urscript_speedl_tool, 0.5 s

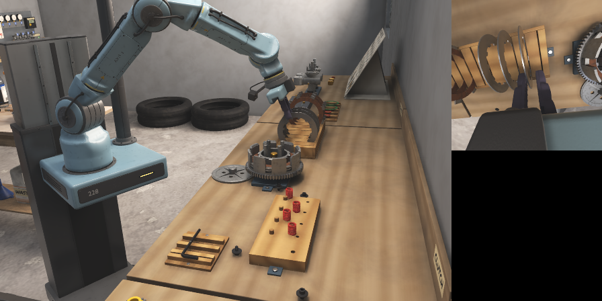R 169 337 1188, 36 93 -12, -31 0 -95, 14. Base. Camera 460, -2 35 94, 100 5 0

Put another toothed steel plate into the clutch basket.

speedl(in_tool([0.000, 0.001, 0.000, -0.01, 0.00, 0.02]), a=5)
rq_move(255)
set_base([0.000, 0.000, 0.000])
